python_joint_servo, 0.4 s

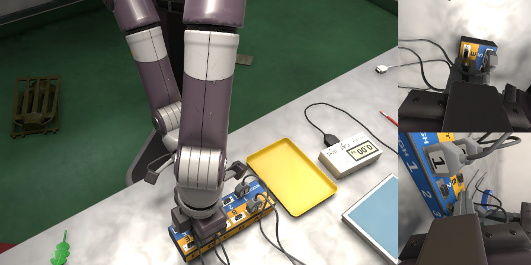R joints -49 91 24 31 -6 -26 -86, 490 320 849, 54 69 -49, 31 38 87, 0. L joints 13 67 24 53 1 35 -52, 545 298 863, 2 -1 -100, -62 -78 -1, 14. Torso joints 840. Camera 800 400 1486, -60 -24 -76, -36 93 -1
right.servo_j([-0.855, 1.588, 0.417, 0.535, -0.097, -0.462, -1.505])
right.gripper.move(0.000)
left.servo_j([0.225, 1.176, 0.414, 0.928, 0.020, 0.604, -0.914])
left.gripper.move(0.014)
torso.move(0.840)

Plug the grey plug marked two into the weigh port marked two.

right.servo_j([-0.854, 1.603, 0.402, 0.527, -0.101, -0.438, -1.498])
left.servo_j([0.220, 1.144, 0.408, 0.944, 0.010, 0.636, -0.899])
left.gripper.move(0.000)
